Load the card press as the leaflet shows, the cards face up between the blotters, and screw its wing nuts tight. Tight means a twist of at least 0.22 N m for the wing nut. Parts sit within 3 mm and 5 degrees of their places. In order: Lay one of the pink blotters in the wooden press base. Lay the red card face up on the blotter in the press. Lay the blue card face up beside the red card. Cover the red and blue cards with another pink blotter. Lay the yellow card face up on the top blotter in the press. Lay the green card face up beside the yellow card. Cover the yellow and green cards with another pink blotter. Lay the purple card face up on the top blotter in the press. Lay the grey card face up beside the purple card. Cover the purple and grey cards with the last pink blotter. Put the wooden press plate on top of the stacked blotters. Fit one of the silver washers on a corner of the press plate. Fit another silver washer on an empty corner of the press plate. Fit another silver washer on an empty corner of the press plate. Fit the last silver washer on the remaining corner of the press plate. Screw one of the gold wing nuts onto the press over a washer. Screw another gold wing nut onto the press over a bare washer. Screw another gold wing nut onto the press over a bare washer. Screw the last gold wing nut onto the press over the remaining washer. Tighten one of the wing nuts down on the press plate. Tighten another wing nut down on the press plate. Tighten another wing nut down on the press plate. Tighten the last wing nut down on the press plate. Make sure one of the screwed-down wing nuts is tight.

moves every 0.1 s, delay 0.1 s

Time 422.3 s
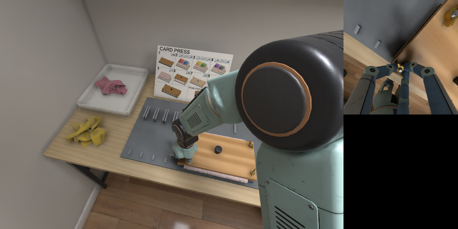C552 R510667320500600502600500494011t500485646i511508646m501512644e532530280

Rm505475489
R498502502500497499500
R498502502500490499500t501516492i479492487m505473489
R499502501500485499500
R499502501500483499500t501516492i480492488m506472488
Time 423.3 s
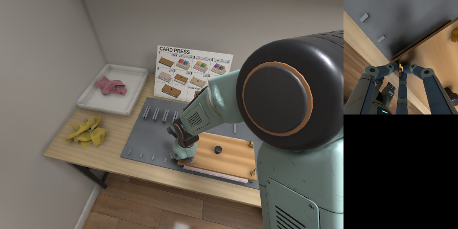C552 R510666320499600502598500521010t500485646i508510645m496509646e532530279

Rt500504498i496497498m504494497
R498502499t500499500i501501500m499500500
Rt500496500i503501500m496501500
R499502500t500494500i504502499m494501500
Rt500488501i511502501m483505501
Rt500487501i511501501m481505501
Rt500488501m481504501
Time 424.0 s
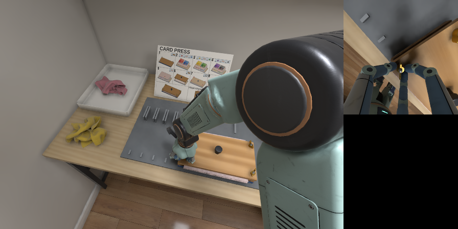C552 R510667320500600502598500521024t500478645i515513645m489514645e532530279

Rt500496501i503500501m484501501
Rt500504500i502500501m487499501
Rt500506500i502499501m490497501
Rm494497502
Rm497497502
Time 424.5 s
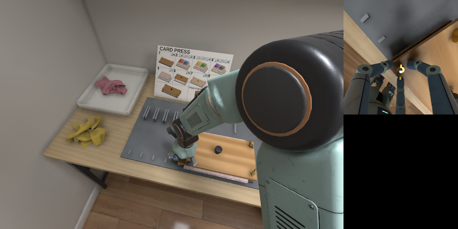C552 R510667320500600502598500521038t500474646i520512646m471514645e532530279

Ri503500501m500498502
R500499500t500498500i505502501m499500502
R499496500i503502500m499500502
R500490501501498500500i501501500m500500501
R501483502501493500500m504500499
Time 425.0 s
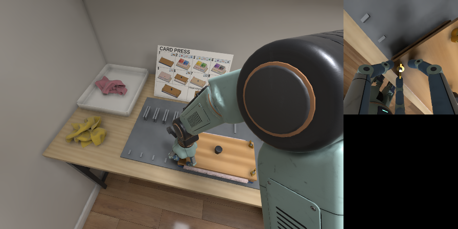C552 R510665320500600502598500521041t500474646i524513647m471513648e533528278

R501481506500483500500m505501499
R502484512500470500500m505501499
R504490516499458500500
R504494519499450500500
R504498519500446500500
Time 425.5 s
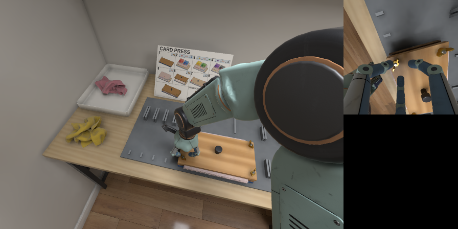C552 R511657324499600502580500560038t500473646i524513647m476514647e535526276

R505500520500445500500
R505500520500446500500
R504500520500444500500
R504501519500445500500
R504501520500445500500
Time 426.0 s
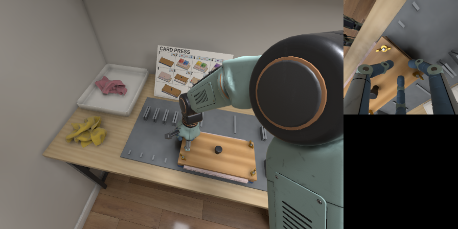C552 R514657336498600500480500598038t500473646i524513647m476514647e537531282

R504501520500445500500
R504501520500445500500
R504503520500446500500
R504505519500449500500
R504506516500456500500
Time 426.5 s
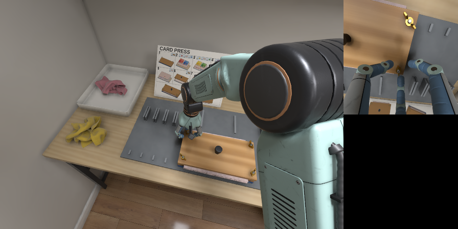C552 R516658347499600498406500534038t500473646i524513647m476514647e537537289

R502505511500469500500
R501504506500482500500
R501502502500492500500
hold
hold
